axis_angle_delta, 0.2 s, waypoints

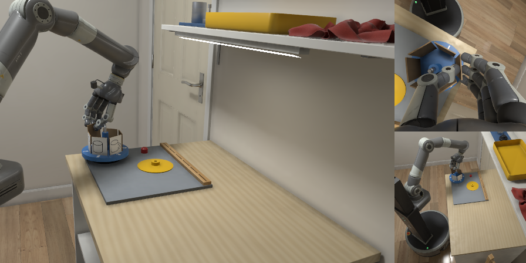R 562 -81 137, -33 30 -90, 42 89 14, 0, tips 0 -12 176, 30 10 178, 0 11 178, -30 10 179. Base. Camera -643 -797 541, 93 24 -29, 26 -96 5

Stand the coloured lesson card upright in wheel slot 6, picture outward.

position: 0.0 -0.3 -0.5; rotation: 0.83 -0.26 -0.49 1.0; gripper: 0.0; thumb: 0.0 0.6 -0.2; index: 0.0 -0.3 -0.1; middle: 0.0 -0.3 -0.1; ring: 0.0 -0.4 -0.1
base: 0.0 0.0 0.0
